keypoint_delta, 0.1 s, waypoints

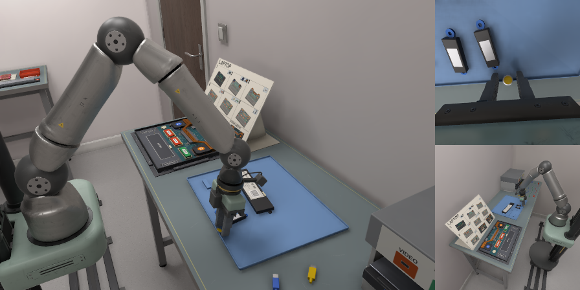R -17 628 665, -18 98 -8, 39 0 -92, 32. Base. Camera 648, -2 49 87, 100 5 0

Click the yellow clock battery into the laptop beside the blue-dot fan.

R499500500514500471490500530 B500500500
